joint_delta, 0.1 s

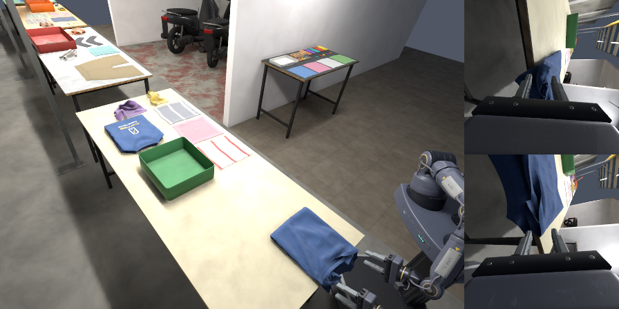R joints -75 102 -20 65 -43 78 65, 399 112 47, 62 -69 -37, 11 -39 91, 40. L joints 67 78 50 87 14 24 -43, 573 251 46, 62 -69 -37, 11 -40 91, 40. Torso joints 587. Base. Camera 1069 649 1045, -6 -76 -64, -100 1 8

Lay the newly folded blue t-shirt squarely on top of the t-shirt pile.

R500499499502500498501500 L499501500500500499500500 B500500500
